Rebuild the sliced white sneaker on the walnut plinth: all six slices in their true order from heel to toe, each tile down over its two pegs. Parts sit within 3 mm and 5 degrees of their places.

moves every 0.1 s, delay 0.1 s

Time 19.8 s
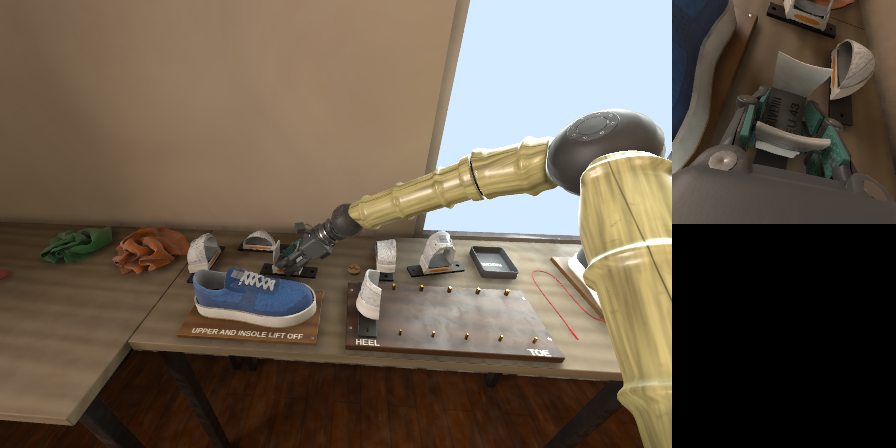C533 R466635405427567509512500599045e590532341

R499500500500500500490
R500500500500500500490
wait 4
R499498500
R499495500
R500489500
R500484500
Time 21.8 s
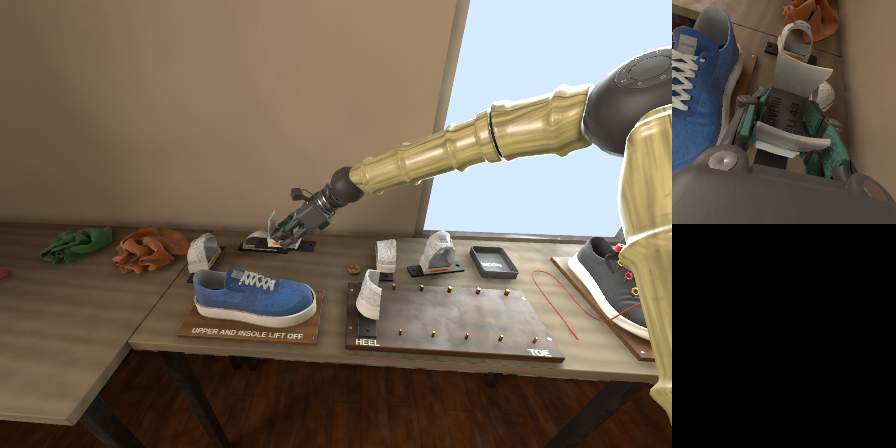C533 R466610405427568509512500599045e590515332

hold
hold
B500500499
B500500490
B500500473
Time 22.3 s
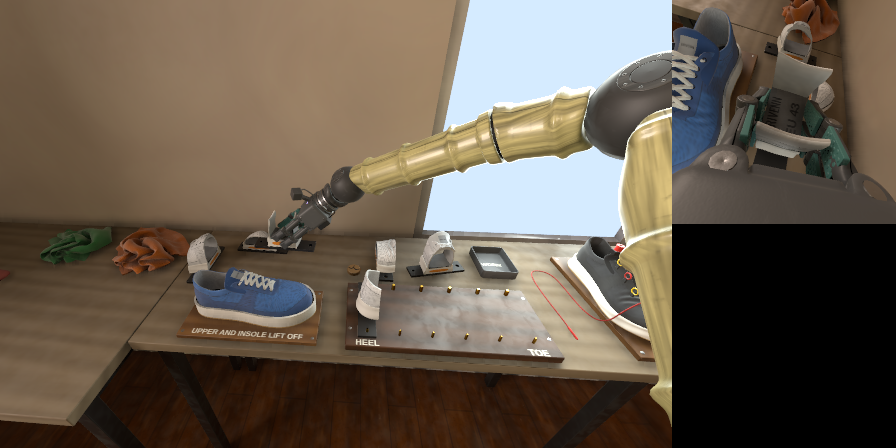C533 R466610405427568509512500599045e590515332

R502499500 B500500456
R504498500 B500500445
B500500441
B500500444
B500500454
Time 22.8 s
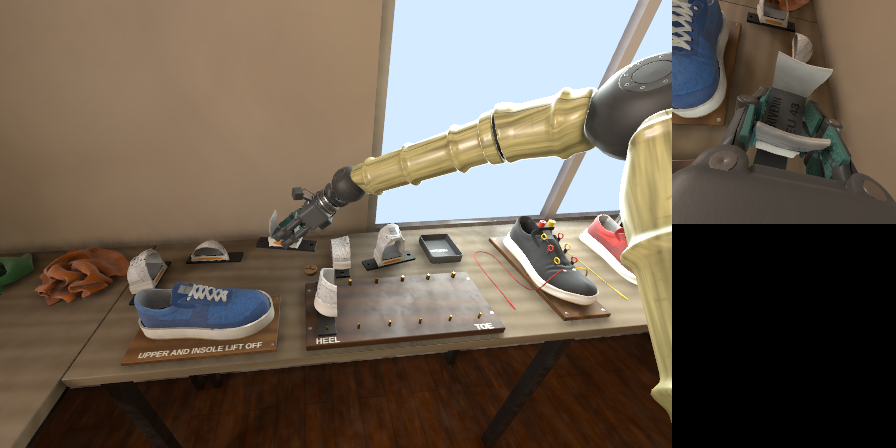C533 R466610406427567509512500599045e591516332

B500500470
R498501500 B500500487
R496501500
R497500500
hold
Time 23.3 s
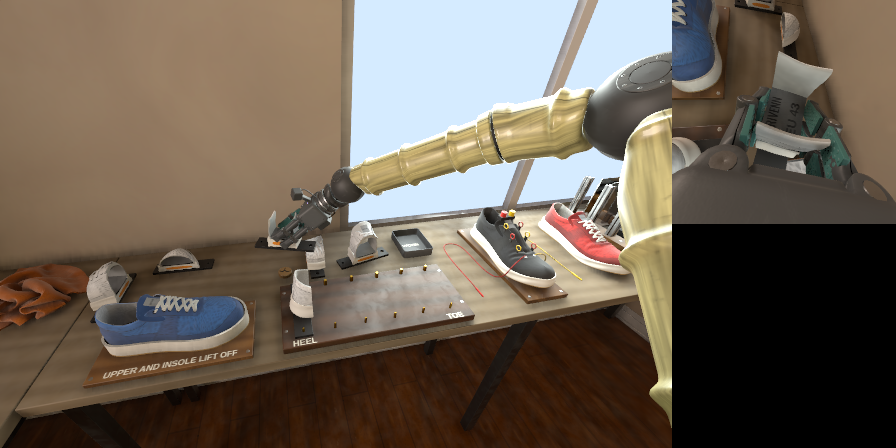C533 R466610406427568509512500599045e590516332

hold
hold
hold
R500495499
R501489499500499500500
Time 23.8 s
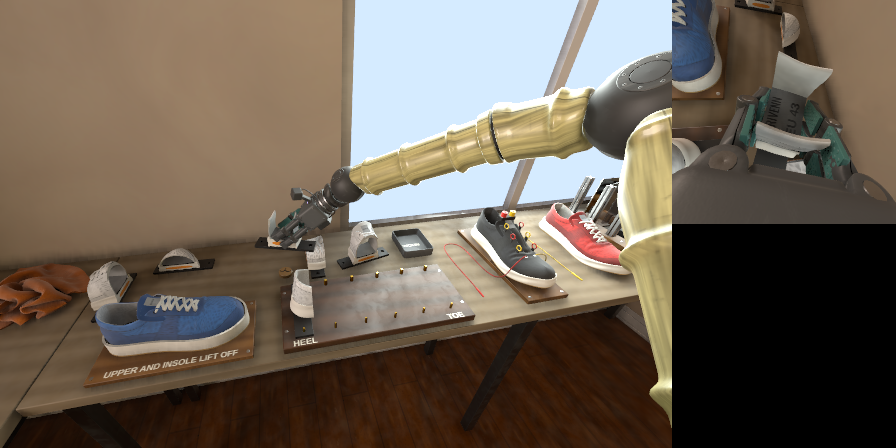C533 R466609405427567509512500599045e590515332

R503481496500494500500
R506476493500489500500
R510476488500482500500
R513479484500475500500
R516484482500471500500e511520508
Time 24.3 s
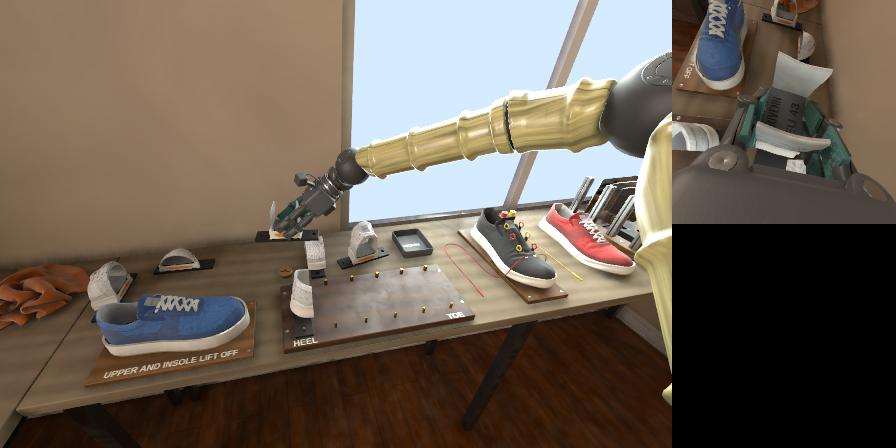C533 R470598400427568489485500599045e595516331

R517488480499469501500
R517492479499468501500
R517495479500467500500
R517497479500468500500e488515512
R517498480499468500500e486515512
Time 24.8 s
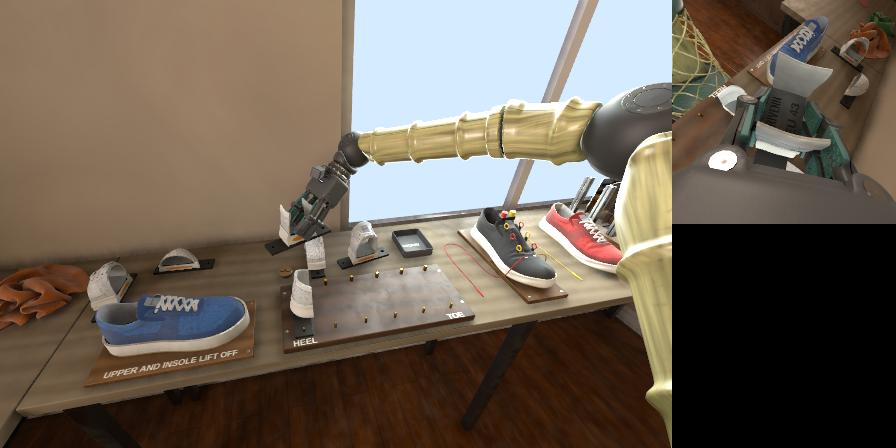C533 R480594389445568450432500574045e595525336

R518500480499468499500e483512511
R517503480500468499500e482509510
R517506480500468500500e482508509
R517510480499468500500e482508508
R517517480499468499500e483510508
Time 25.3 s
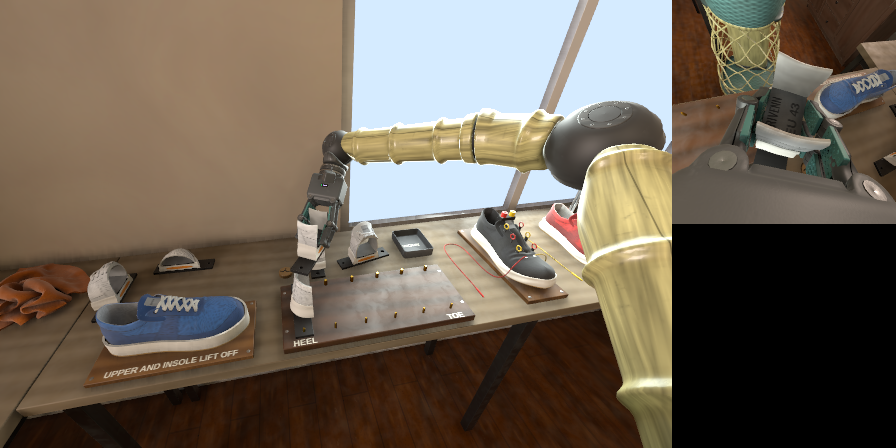C533 R490596378483567428403500523045e586530341

R516523482500470499500e486511508
R513532485500475500500
R510538489500482500500
R507538493500489499500e495517507
R503533496500494500500
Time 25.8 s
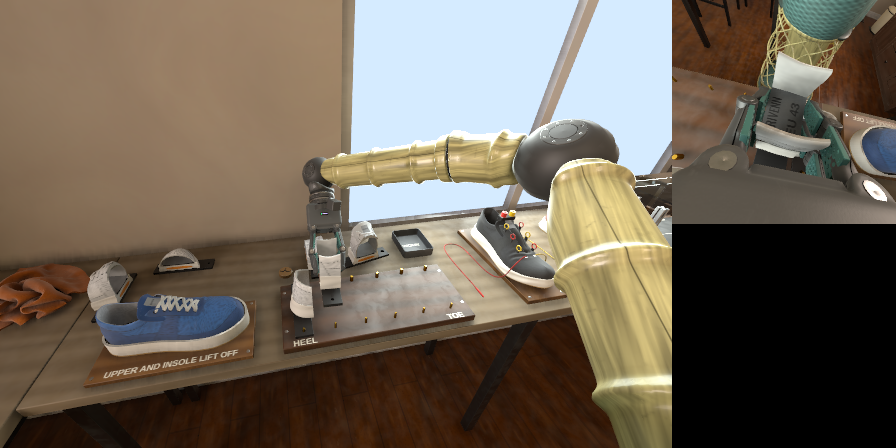C533 R496613371513567427402501483045e581538345

R501527498
R500521500
R499513500
R500507500
R500503500
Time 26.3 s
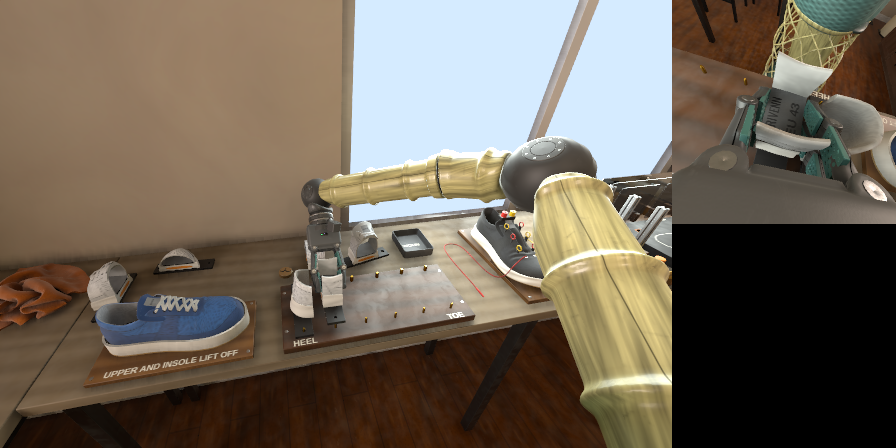C533 R497624371514567428402500481045e580543347

hold
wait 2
R500500499
R501503500
R501505500500499499500e500506502
R500505500
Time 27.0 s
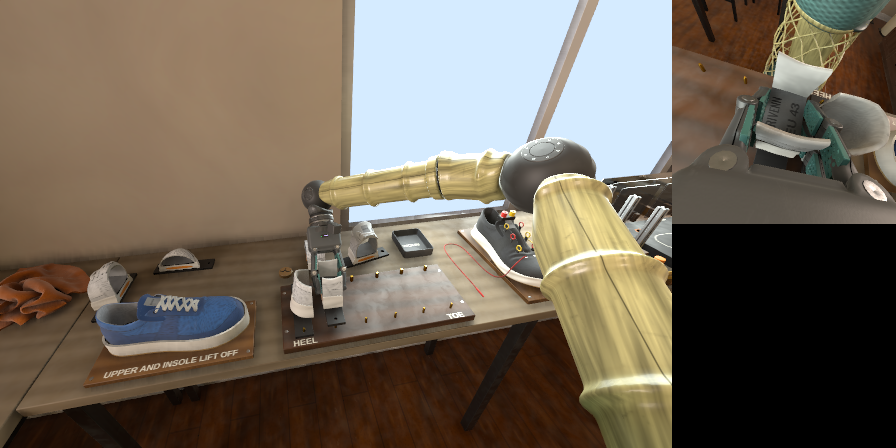C533 R497625371515567428402500481045e580544347

R500505500500500500500
R500505500
R500505500
R500506500
R500505500
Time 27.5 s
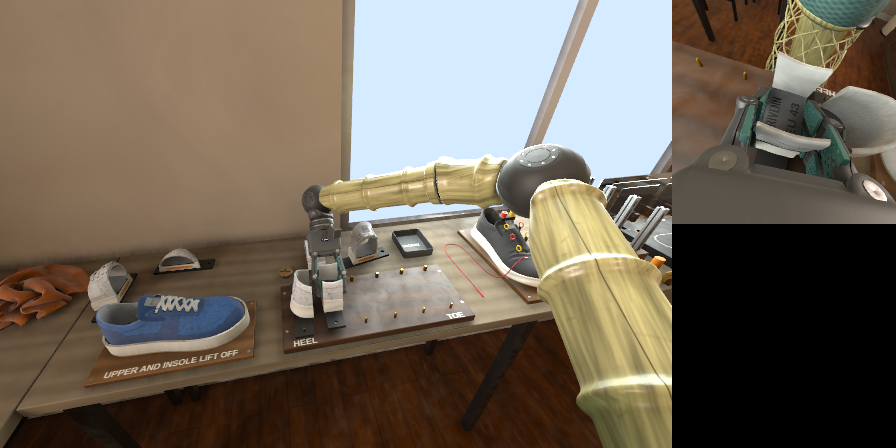C533 R497628371515567427402500481045e580546348

R500505499
R500504499
hold
hold
hold
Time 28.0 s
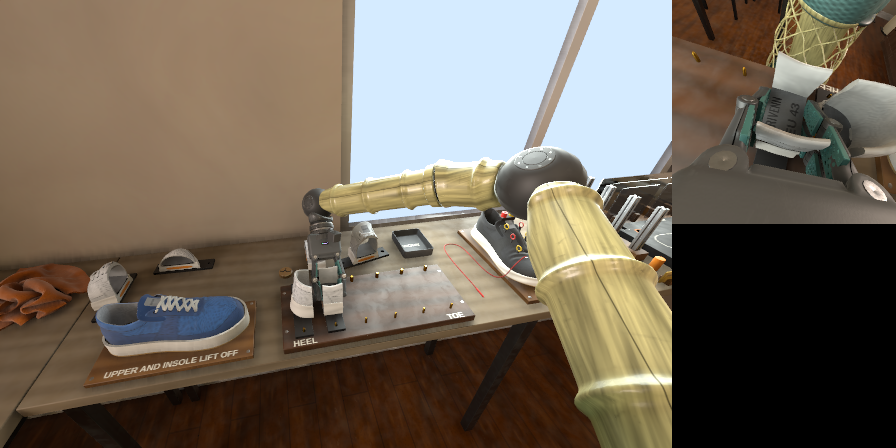C533 R497630371515567428402500481045e580546348

R500500500500500500510
R500500500500500500505
hold
hold
hold
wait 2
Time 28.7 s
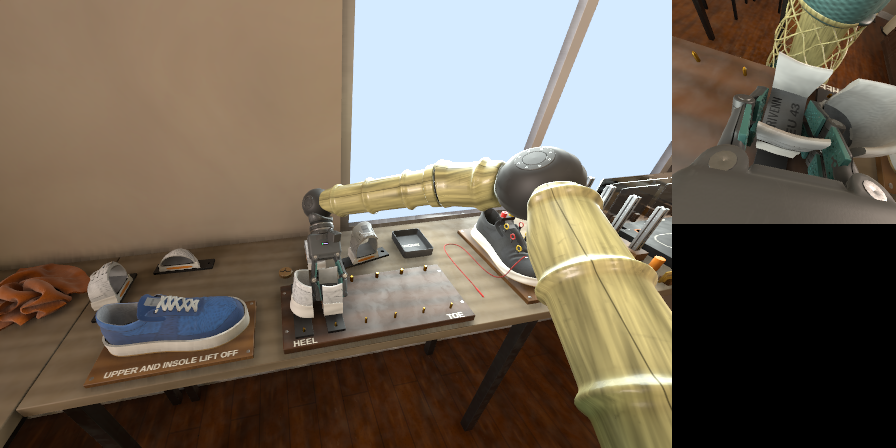C533 R497630371515567428402500481050e580547348

hold
R500497500
R500492500
R499485500
R499479500e501491497
R500472500e503488496
R501466500500499500500e502483494
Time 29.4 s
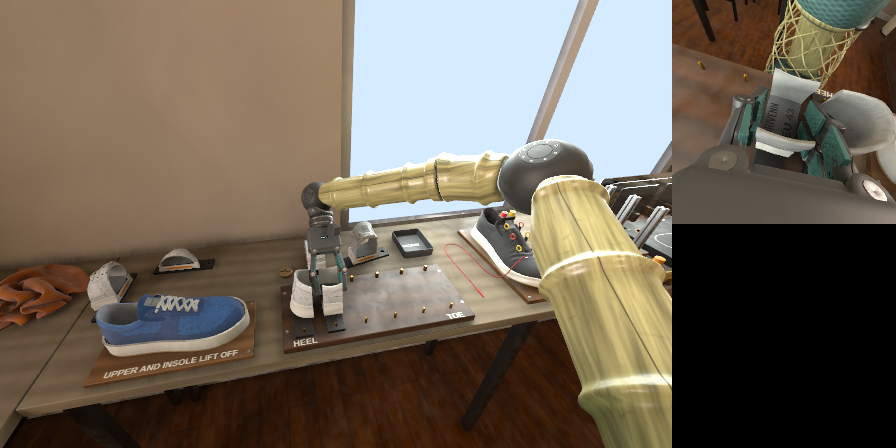C533 R497622371515568428402500480050e581541347

R501462502500495500500e494476493
R502464504501489500500e480465491
R503471509503482501500e467455487
R504478512505475502500e459452483
R506485514507471503500e460452479
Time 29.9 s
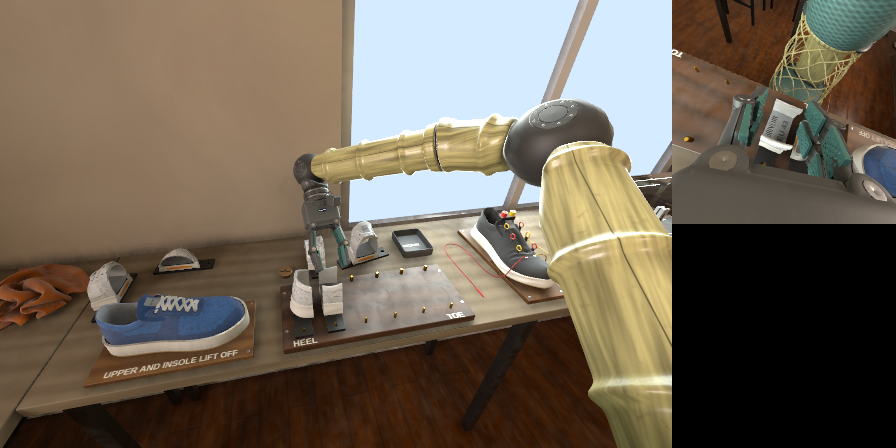C533 R498604374528570435408500460050e568521340

R507489516508469505500e466455477
R508492518508467506500e482469482
R509495519506467506517
R509498521503468504500
R510499522501468502500
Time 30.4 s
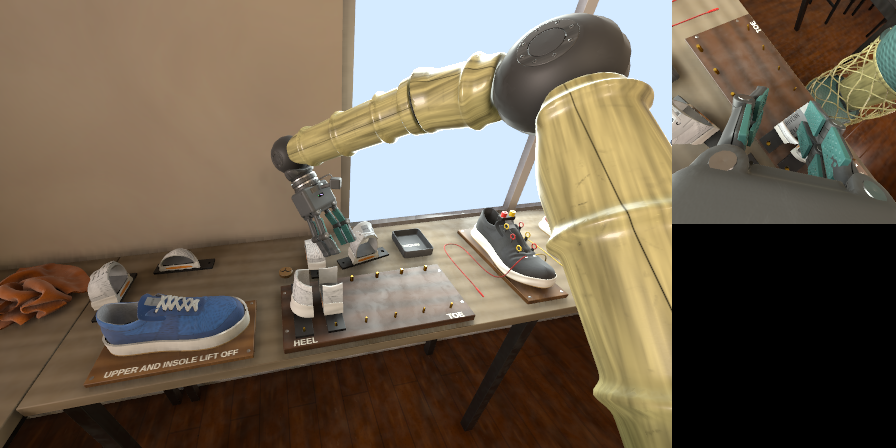C533 R503599384550580468447500415055e560507332

R509500522500468498500e501498499
R510501524500467495500e499500500
R511503528500468494500e498499500
R512504531500469493500e499499499
R514505534501471494500e504500500
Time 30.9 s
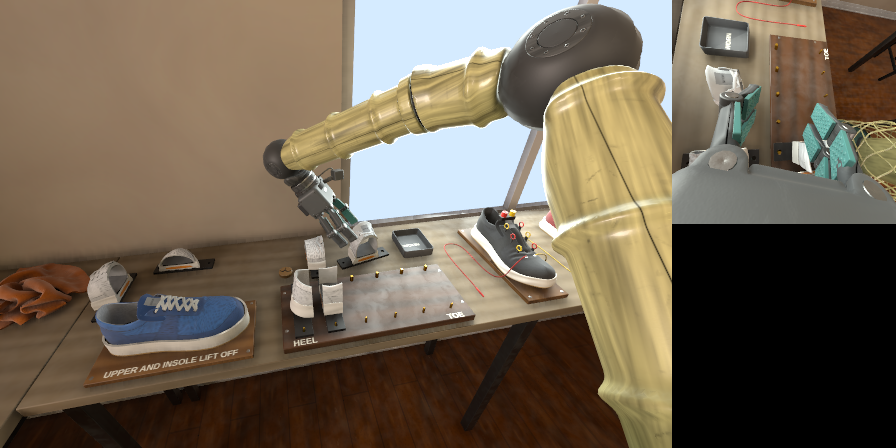C533 R509600398564576503504500400067e560506332

R515506538501474496500e510502501
R515505536501481498500e512505503
R513505530501488500500e510507504
R509504521e507506503
R505503513501498500500e503505503
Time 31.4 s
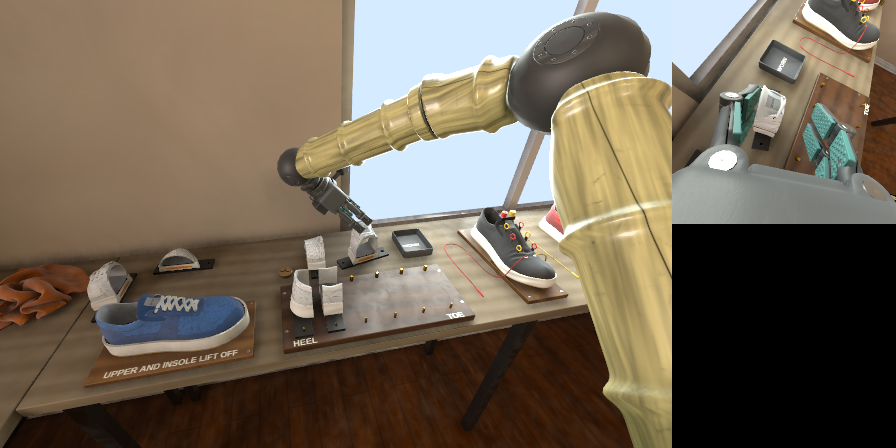C533 R516602416563573526539499408067e565509333

R502502506
hold
hold
hold
hold
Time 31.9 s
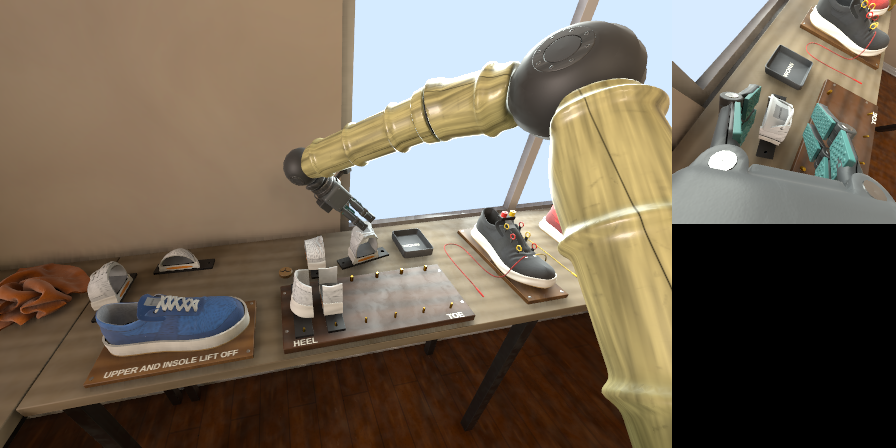C533 R517603418563573528540500409067e565510334

R501504500
R502510501499500501500
R504520502499500502500
R506530503499500502500e506516509
R505538502499499502500e505520511
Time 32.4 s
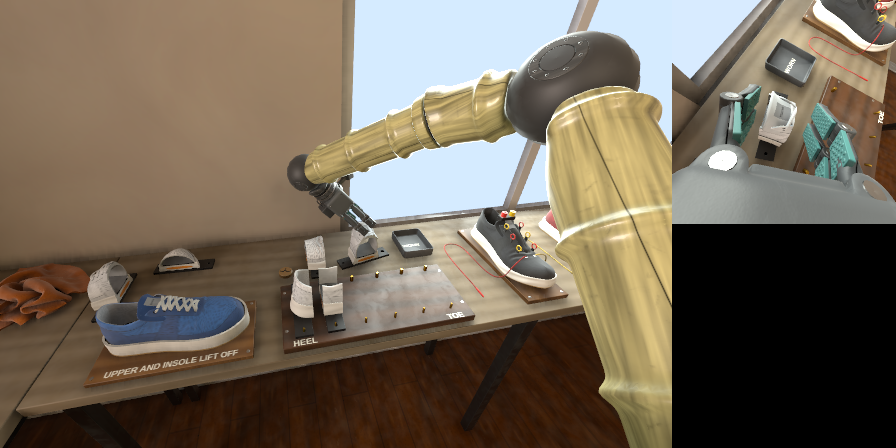C533 R519611419561575527540500409067e567514336

R504541502499499502500e503521511
R502538501e501520511
R501533500500500501500e499517509
R500527500e499514507
R500520500
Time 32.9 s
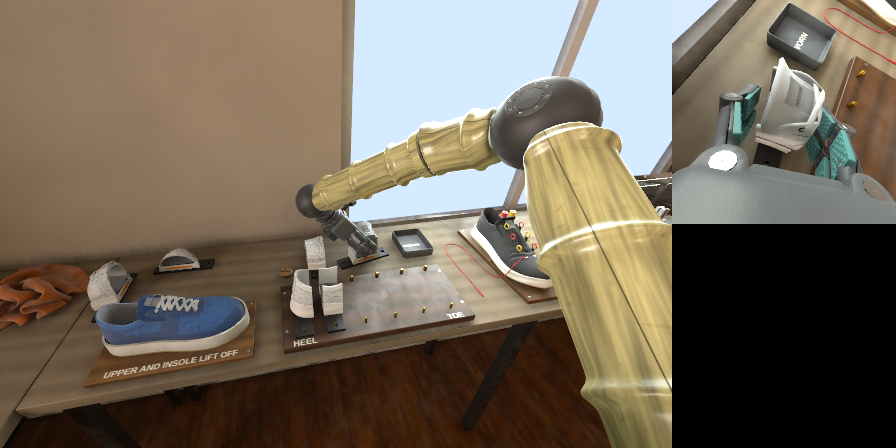C533 R520631420559576526541499409067e567524342

R500513500
R499508499
hold
R500501500
hold
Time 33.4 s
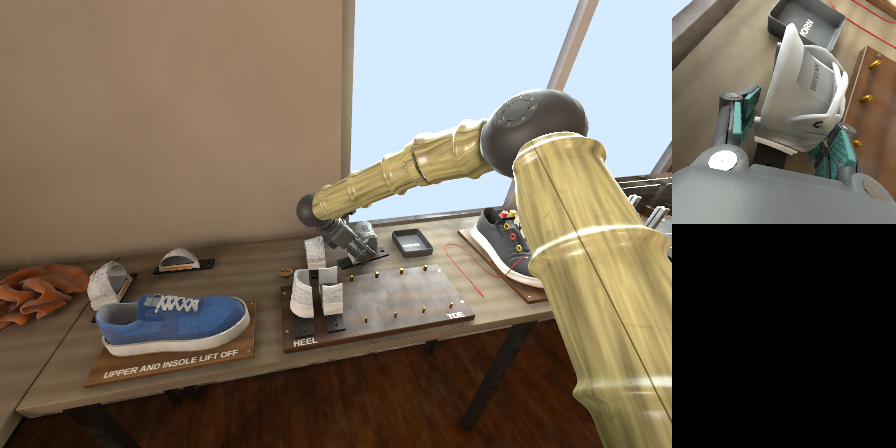C533 R520635420559576526541500409067e566526343

hold
R500499500500500500460
R500499500500500500460
R500500500500500500460
R500500499500500500460
R500500499500500500490
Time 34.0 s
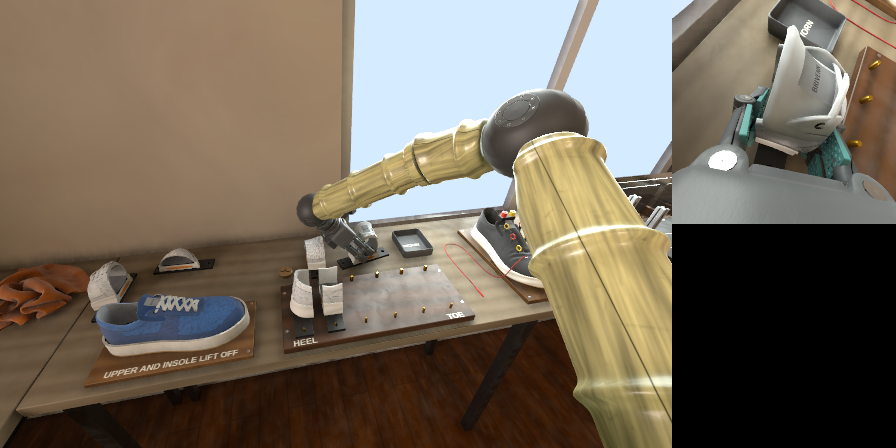C533 R520635420559576526541500409049e566526343

R500500500500500500490
R500500500500500500490
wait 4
R500496500
R500490500
R499479498500499500500e506489494
R499470495500496500500e510482490
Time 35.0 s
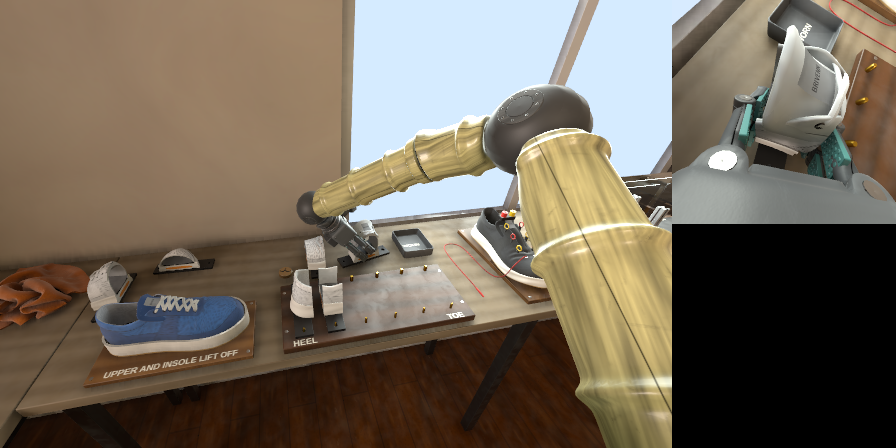C533 R520630419559576527542500409049e567523341

R499464487500490500500e516471483
R498464478500483500500e523465478
R497469471500477500500e530466474
R497477466500473500500e535469472
R497485464500471500500e537475473
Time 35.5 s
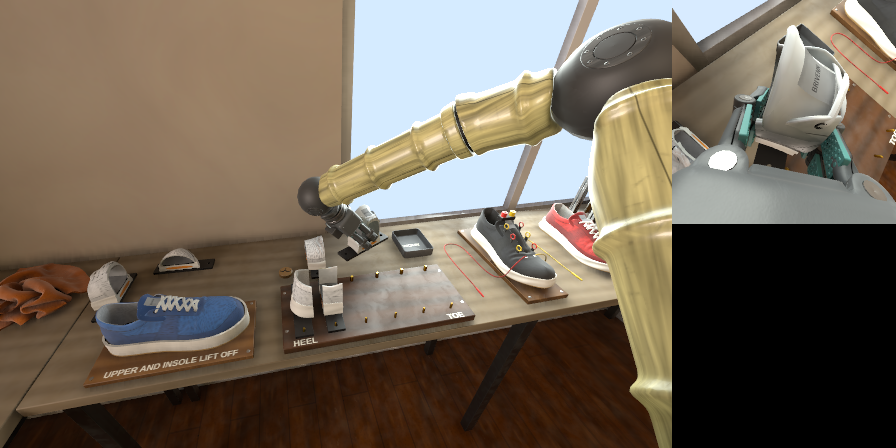C533 R519613407546576546571500430049e581506329

R497489462499471500500e539480474
R497493462499471500500e540486475
R496496462499470500500e541490476
R496499463499470500500e541495478
R497501464500471500500e541500479
